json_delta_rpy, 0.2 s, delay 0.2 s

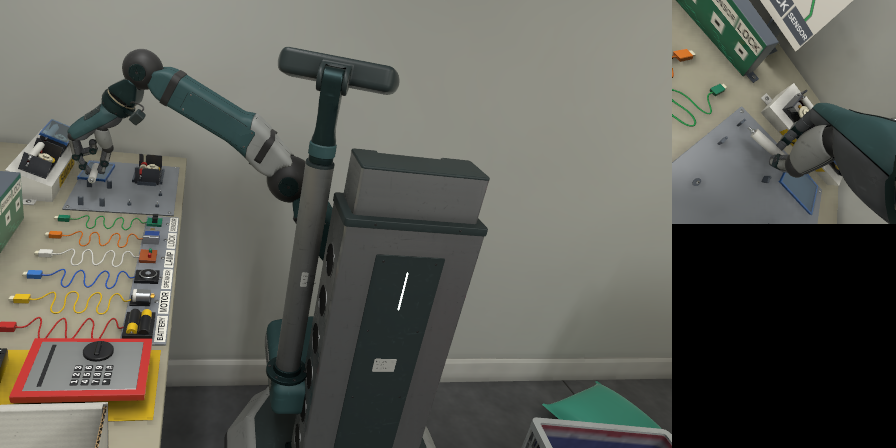R 161 598 839, 14 -9 -99, -3 100 -9, 2, tips 15 35 124, 17 58 125, 6 44 65. Base. Camera -988 365 1290, 88 -23 -41, -18 -97 16

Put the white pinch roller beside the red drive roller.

{"arm": {"position": {"x": 23.0, "y": -29.1, "z": 0.5}, "rotation": {"roll": -4.8, "pitch": 0.1, "yaw": -0.1}, "grip": 0.00}}
